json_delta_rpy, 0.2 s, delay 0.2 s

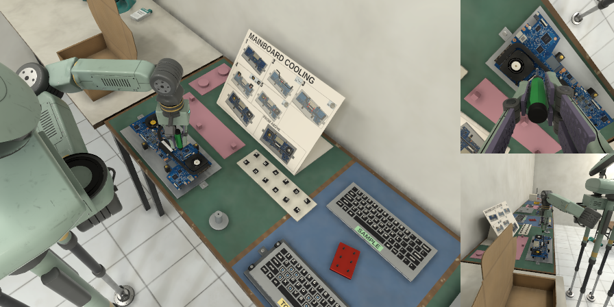R 526 85 145, 0 0 -100, -74 67 0, 20. Base. Camera 223 -519 974, 38 45 -81, 77 -64 0

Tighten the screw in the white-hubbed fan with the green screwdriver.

{"arm": {"position": {"x": -0.3, "y": 0.2, "z": 2.9}, "rotation": {"roll": 0.0, "pitch": 0.0, "yaw": -11.7}, "grip": 0.00}}
